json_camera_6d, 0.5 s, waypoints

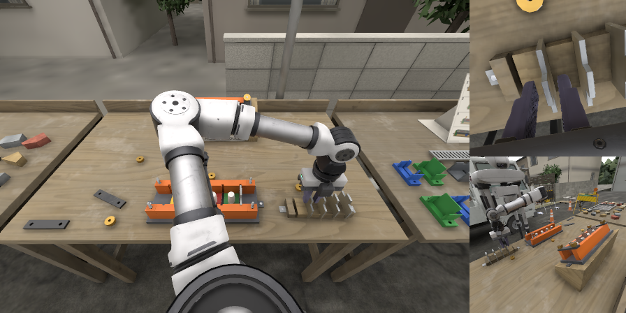R 238 132 576, -1 71 70, 100 1 0, 22. Base. Head 0 45. Camera 572, 0 -71 -71
{"arm": {"position": [0.238, 0.132, 0.576], "rotation": [0.002, -0.703, 0.711, 1.000, 0.006, 0.002], "gripper": 0.022}, "base": [0.000, 0.000, 0.000], "head": [0.000, 0.786]}

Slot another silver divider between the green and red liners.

{"arm": {"position": [0.239, 0.131, 0.576], "rotation": [0.008, -0.707, 0.707, 1.000, 0.011, 0.000], "gripper": 0.000}, "base": [0.000, 0.000, 0.000], "head": [0.000, 0.786]}
